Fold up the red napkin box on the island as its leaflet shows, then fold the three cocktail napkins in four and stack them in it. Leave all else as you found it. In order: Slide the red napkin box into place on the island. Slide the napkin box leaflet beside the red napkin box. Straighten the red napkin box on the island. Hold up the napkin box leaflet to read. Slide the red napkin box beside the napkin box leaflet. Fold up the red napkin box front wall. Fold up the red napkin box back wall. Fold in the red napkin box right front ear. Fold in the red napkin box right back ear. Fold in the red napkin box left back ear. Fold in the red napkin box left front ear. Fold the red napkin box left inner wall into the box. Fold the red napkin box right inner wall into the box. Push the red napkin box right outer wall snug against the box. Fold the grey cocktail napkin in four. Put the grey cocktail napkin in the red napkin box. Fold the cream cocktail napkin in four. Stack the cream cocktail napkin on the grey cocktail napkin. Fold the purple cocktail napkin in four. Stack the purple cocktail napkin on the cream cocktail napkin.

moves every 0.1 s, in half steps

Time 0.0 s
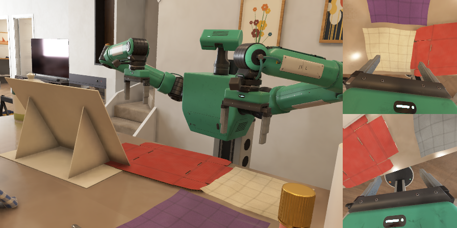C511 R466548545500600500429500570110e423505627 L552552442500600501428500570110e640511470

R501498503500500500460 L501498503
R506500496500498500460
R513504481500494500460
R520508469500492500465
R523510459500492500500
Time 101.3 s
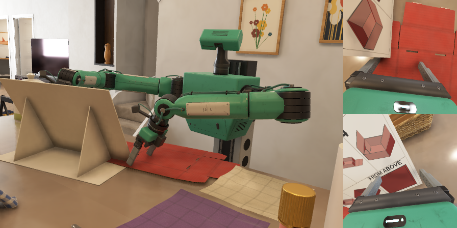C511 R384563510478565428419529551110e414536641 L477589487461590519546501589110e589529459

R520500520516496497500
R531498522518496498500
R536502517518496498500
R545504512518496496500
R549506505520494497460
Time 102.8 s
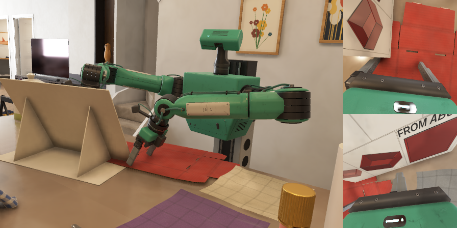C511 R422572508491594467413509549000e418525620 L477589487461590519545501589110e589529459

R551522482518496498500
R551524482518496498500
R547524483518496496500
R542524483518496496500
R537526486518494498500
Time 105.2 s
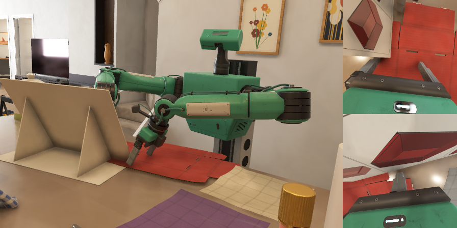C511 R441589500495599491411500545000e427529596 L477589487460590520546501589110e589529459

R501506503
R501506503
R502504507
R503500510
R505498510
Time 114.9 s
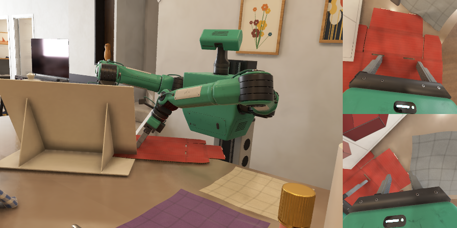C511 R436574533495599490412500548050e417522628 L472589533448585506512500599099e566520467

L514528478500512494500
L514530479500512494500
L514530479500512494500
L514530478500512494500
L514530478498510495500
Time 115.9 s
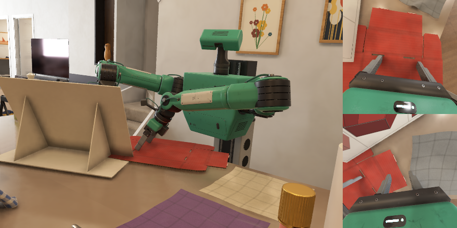C511 R436574533495599490412500548050e417522628 L476589526450585517532500595099e576523463

L514530479500510494500
L514528479498510493500
L514528479498510493500
L513528481498510493500
L513528481500510494500
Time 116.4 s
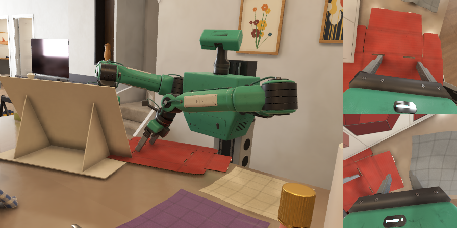C511 R436574533495599490412500548050e417522628 L478589522452585522541500591099e581524461

L512528483500510494500
L512528483499508496500
L512530483498508495500
L512530483498508493500
L512530485498506493500
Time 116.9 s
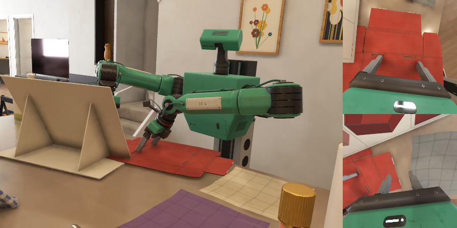C511 R436574533495599490412500548050e417522628 L479589520454585525548500588099e584526460

L512528485498506493500
hold
hold
hold
R503498484 L507528492498502493500
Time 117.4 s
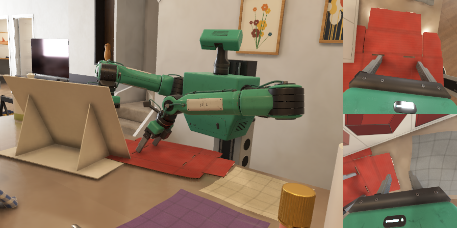C511 R436574533495599490412500548050e417522628 L480589519454585526550500586099e585527460

R506496470503498499500
R508498460503496499500
R512498455500494500500e511496457
R515500452500496500500e514492454
R518502449502496501500 L507528492
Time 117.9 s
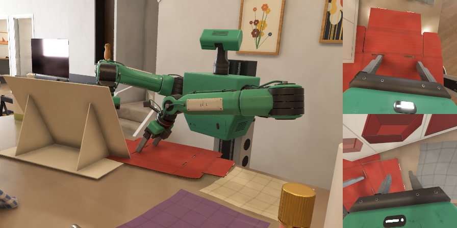C511 R438573523496600491411500545050e419521618 L480589519455585527551500586099e585527460

R523506447502496501500
R530508447500496500500
R531512448500496500500
R535514449500496500500
R536516451502496501500
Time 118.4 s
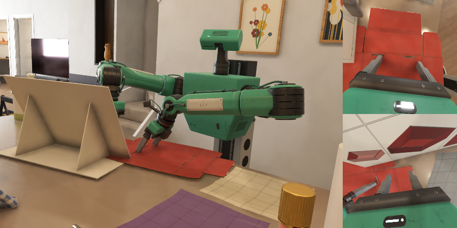C511 R445576510497600492409500542050e425522604 L480589519455585527551500586099e585527460

R538518454503496499500
R538520458501496498500
R538520465500496500500
R537520469
R531520473500498500500
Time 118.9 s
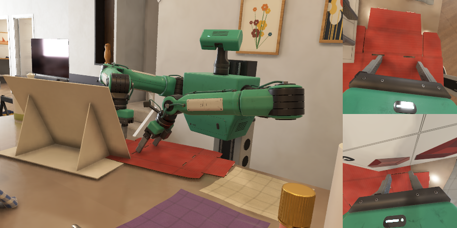C511 R455581499497600494408500539050e431525592 L480589519455585527551500586099e585527460

R527518478
R523516483
R515508488
hold
R503500499
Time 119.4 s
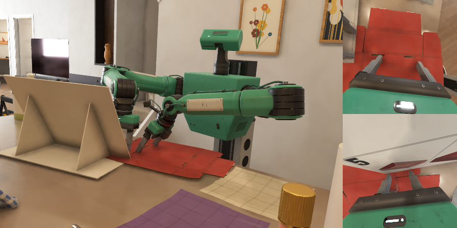C511 R460584496497600494408500538050e433527587 L480589519455585527551500586099e585527460

hold
hold
hold
R499502497
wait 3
L505532493
L502536494
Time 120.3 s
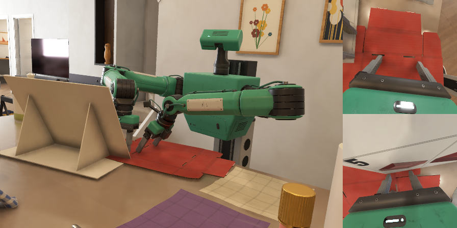C511 R460584496497600493408500538050e433527587 L480589519455585527551500586099e585527460

L501542496
L501544496
L501546496
hold
L501548496
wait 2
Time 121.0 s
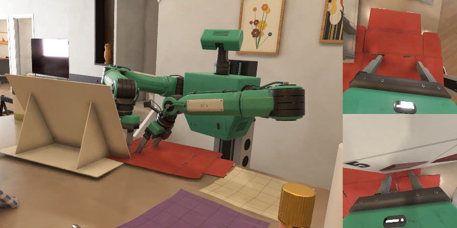C511 R460584496497600493408500538050e433527587 L480589518454585527551500586099e585528460

hold
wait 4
R496502494
R493506485 L501548496
R491510478
R488510474
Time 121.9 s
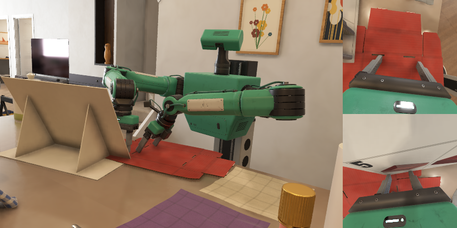C511 R460584494498600494407501537050e434528586 L480589518454585527551501586099e585528460

R484514473
hold
R485522478
L501552498
R483524477
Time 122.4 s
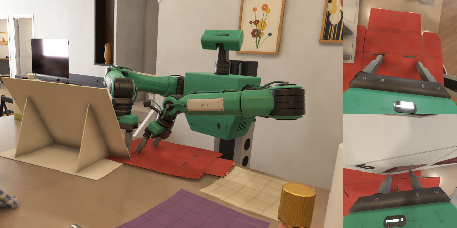C511 R460583493499600495407501537050e436528584 L480589518454585527551500586099e585528460

R483524475
hold
R483526475
R482526474
R482526472
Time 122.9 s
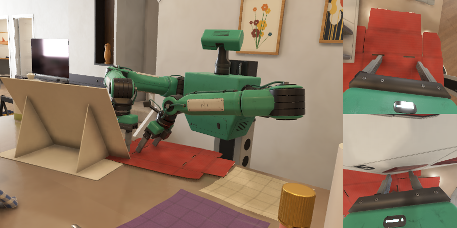C511 R459584493499600496407501537050e436528583 L480589518454585526550501586099e585528460

hold
R483526475
R482526474
hold
hold
hold
R482528472
hold
hold
hold
hold
hold
hold
R484526473
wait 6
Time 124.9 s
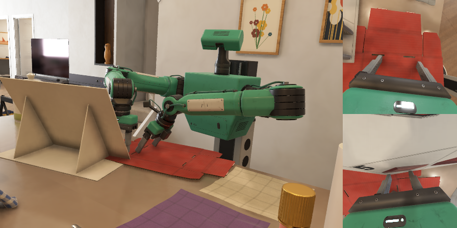C511 R459584492499600496407501537050e436528583 L480589517454585526550501587099e585528460

L505552504
R482528474
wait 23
R484526473
hold
hold
hold
hold
hold
hold
hold
hold
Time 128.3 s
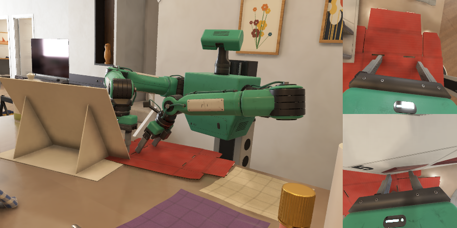C511 R459584492500600496407501536050e436528583 L480589517454585526550501587099e585528460

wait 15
R482526474
hold
hold
hold
hold
hold
hold
hold
hold
hold
hold
hold
hold
hold
L506554508
hold
hold
hold
hold
hold
hold
hold
hold
hold
hold
hold
hold
hold
R483526475
hold
hold
hold
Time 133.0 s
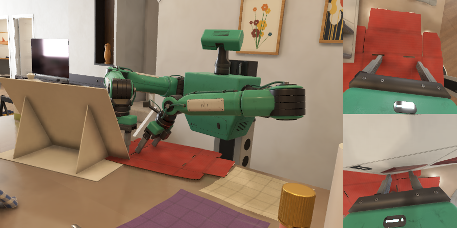C511 R459584492500600496407501536050e436529583 L480589517454585526549501587099e585528460

hold
hold
hold
hold
hold
hold
hold
hold
hold
R483526475
hold
hold
hold
hold
hold
hold
hold
hold
hold
hold
hold
hold
hold
hold
hold
R483526475
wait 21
R483526475
hold
hold
hold
hold
hold
hold
hold
hold
hold
hold
hold
hold
hold
hold
L508554513
L510554514
L509554516
L510554519
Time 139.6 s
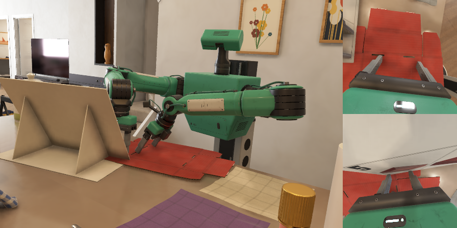C511 R459584491500600496407501536050e437529582 L480589517454585526549501587098e586528460

hold
L512554521
hold
L513556522
L513554524
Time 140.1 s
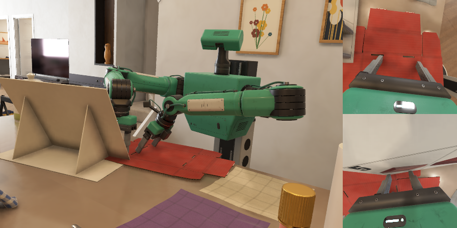C511 R459584491500600496407501536050e437529582 L480589517453585526549501587096e586528460

hold
hold
L512554521
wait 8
R485526478
hold
hold
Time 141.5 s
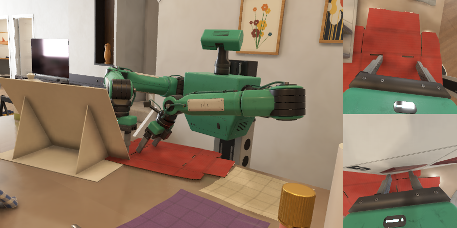C511 R459584491500600496407501536050e437529583 L480589518454585526549501587096e585528460

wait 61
R485524478
hold
hold
hold
hold
hold
hold
hold
hold
hold
hold
hold
hold
hold
hold
hold
hold
hold
hold
hold
hold
hold
hold
R485524478
hold
hold
hold
hold
hold
hold
hold
hold
hold
hold
hold
hold
hold
hold
hold
hold
hold
hold
hold
R485524478
hold
hold
hold
hold
hold
hold
hold
hold
hold
hold
hold
hold
hold
hold
hold
hold
hold
hold
hold
hold
hold
R485524478
hold
hold
hold
hold
hold
hold
hold
hold
hold
hold
hold
hold
hold
hold
hold
hold
hold
hold
hold
hold
hold
hold
hold
hold
hold
hold
R483524477
hold
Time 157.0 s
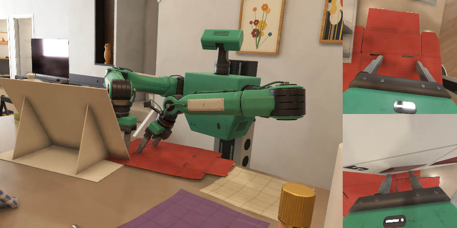C511 R459584491500600496407501536050e437529582 L480589517453585525548501587096e586528460

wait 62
R485524478
hold
hold
hold
hold
hold
hold
hold
hold
hold
hold
hold
hold
hold
hold
hold
hold
hold
hold
hold
hold
hold
hold
R485524478
hold
hold
hold
hold
hold
hold
hold
hold
hold
hold
hold
hold
hold
hold
hold
hold
hold
hold
hold
hold
hold
hold
hold
R483524477
hold
hold
hold
hold
hold
hold
hold
hold
hold
hold
hold
hold
hold
hold
hold
hold
hold
hold
hold
hold
hold
hold
hold
hold
hold
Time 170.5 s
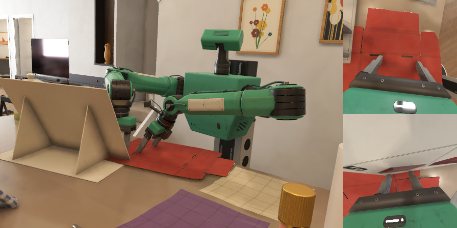C511 R459585491500600496407501536050e437529582 L480589517453585525548501588096e586528460

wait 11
R486520480494506504500
R487516483497504503500
R486512485
R490510488
R491508490497502503500
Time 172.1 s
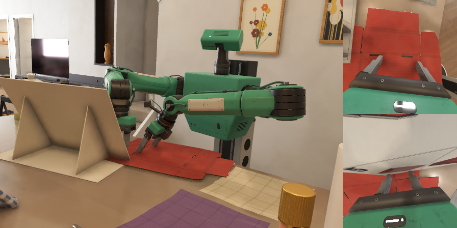C511 R458584491500600497407501536050e437529582 L480589517453585525548501588096e586528460

R492504493497502501500
hold
L510552519
hold
L510550519
hold
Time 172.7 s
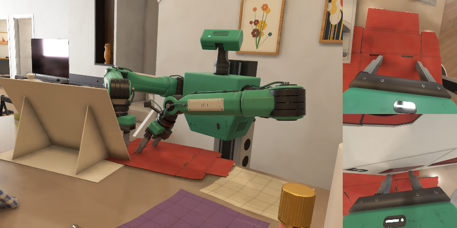C511 R458584490500600497407501536050e437528582 L480589517453585525548501588096e586527460

L510544519501506492500
L511538517
L510530514
L510524512500504494500
L509518510500502494500
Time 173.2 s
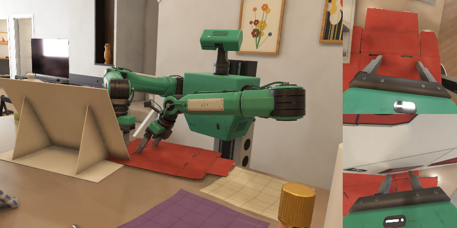C511 R458584490501600497407502536050e437528582 L481589518454585525549500587100e586527460

L507512509500500494500
L498512512501498492500
L486512514503494492500
L477512517503492492500
L474512518503492492500
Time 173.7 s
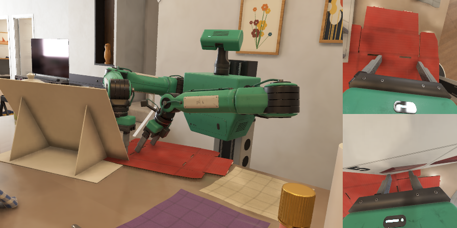C511 R458584490500600497407501536050e437528582 L478589519456587522543500590101e582526461

L476514521503494492500
L477514522504494495500e462498510
L486518516
L493520513506500496500
L499520510
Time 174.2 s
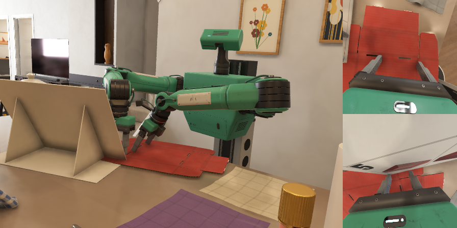C511 R458584490500600496407501536050e437528582 L474589521456588519539500592101e575523463

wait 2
L499524510
L499530510
L499536510
L499540510
L498544512
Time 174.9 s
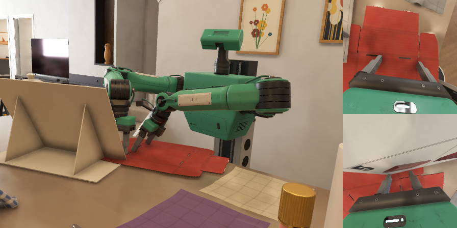C511 R458584490500600496407501536050e437528582 L474589521455587519539500592101e576523463

L498546512
L498548512
hold
L498550512
hold
hold
L498548512
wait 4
R495504496
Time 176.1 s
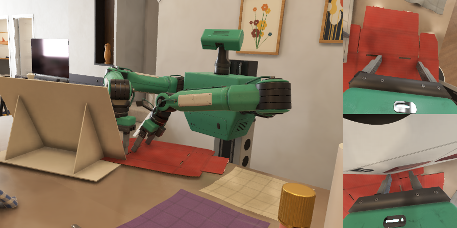C511 R458584490500600496407501536050e437528582 L474589521455587519539500592101e576524463

R492506493
R490510488
R488512485 L498550512
R489516483
R487518483 L498550512
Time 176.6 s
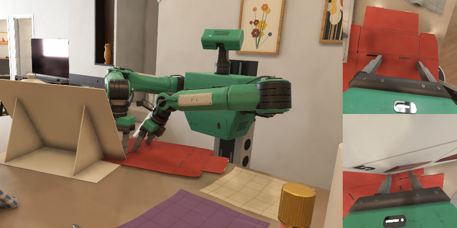C511 R458584489501600497406502535050e438529581 L474589521455587519539500592101e576524463

R486520480
R486520480
R486522480
R485522478
hold
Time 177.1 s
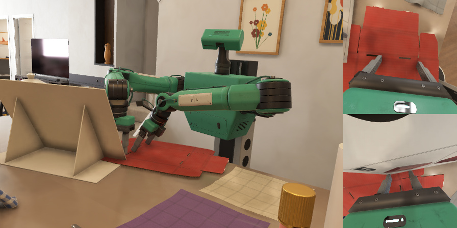C511 R458584489502600498406503533050e438530580 L474589521455587519539500592101e576524462

R483524477
hold
R483526475
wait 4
L499552515
L500552517
L501552520
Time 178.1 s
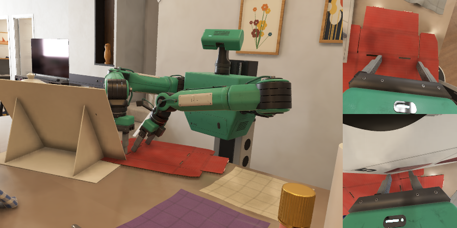C511 R458584489503600499406503533050e439530580 L474589521455587519539500592101e576524462

L503552522
L505552523
L506552525
L507552528
L508552531
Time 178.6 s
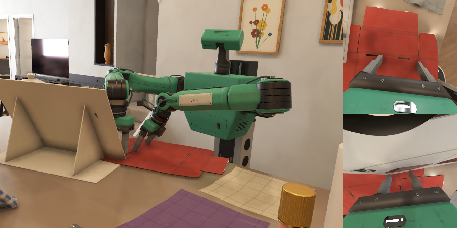C511 R458584489503600499405503533050e439530580 L474589521454587519539501592098e576524462

hold
hold
hold
hold
hold
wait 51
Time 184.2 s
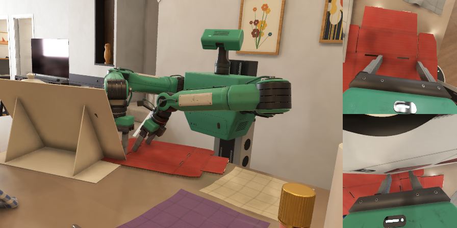C511 R458584489503600499406503533050e439530580 L474589522454587518538501592097e576524462

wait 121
R485526478
hold
hold
hold
hold
hold
hold
hold
hold
hold
hold
